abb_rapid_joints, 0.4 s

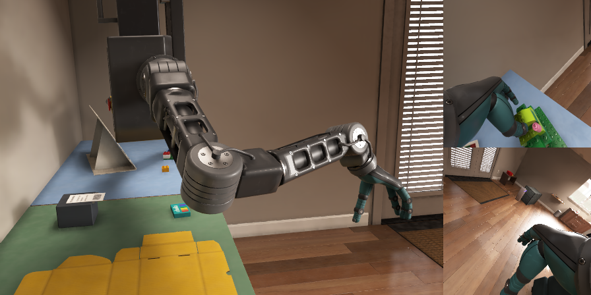R joints 0 65 -6 114 48 -61 28, 506 -407 927, 0 0 -100, 100 0 0, 96, tips 15 -12 123, 21 106 124, 4 106 125, -13 107 122. L joints -38 55 65 74 43 -65 24, 216 900 964, 1 1 -100, -35 -94 -1, 29, tips 16 -17 124, 16 -77 126, 6 -44 70, -10 -41 63. Torso joints 456. Base. Camera -86 -1243 1334, 24 94 -23, 97 -25 -3
T_ROB_R: MoveAbsJ [-0.3,64.7,-6.1,113.9,47.9,-61.1,27.8], vmax, fine, tool0;
T_ROB_R: g_MoveTo 96.0;
T_ROB_R: Set_thumb [15.0,-12.1,123.1];
T_ROB_R: Set_index [21.1,105.7,124.2];
T_ROB_R: Set_middle [4.0,106.3,125.3];
T_ROB_R: Set_ring [-12.5,106.7,121.6];
T_ROB_L: MoveAbsJ [-37.9,54.8,64.6,73.7,43.3,-65.2,23.8], vmax, fine, tool0;
T_ROB_L: g_MoveTo 28.8;
T_ROB_L: Set_thumb [15.8,-16.6,124.5];
T_ROB_L: Set_index [15.5,-76.6,125.6];
T_ROB_L: Set_middle [6.4,-44.0,70.3];
T_ROB_L: Set_ring [-10.2,-40.8,62.7];
Set_torso [455.8];
Set_base [0.0,0.0,0.0];

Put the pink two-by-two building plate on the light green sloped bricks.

T_ROB_R: MoveAbsJ [-0.4,64.7,-6.1,113.9,47.9,-61.0,27.8], vmax, fine, tool0;
T_ROB_R: Set_thumb [14.9,-12.0,123.1];
T_ROB_L: MoveAbsJ [-38.4,55.8,67.2,74.7,43.6,-68.1,23.2], vmax, fine, tool0;
T_ROB_L: g_MoveTo 28.0;
T_ROB_L: Set_thumb [15.6,-16.9,124.5];
T_ROB_L: Set_index [15.6,-76.4,125.6];
T_ROB_L: Set_middle [6.3,-44.0,73.5];
T_ROB_L: Set_ring [-10.2,-40.1,65.6];
Set_base [0.1,0.1,0.0];
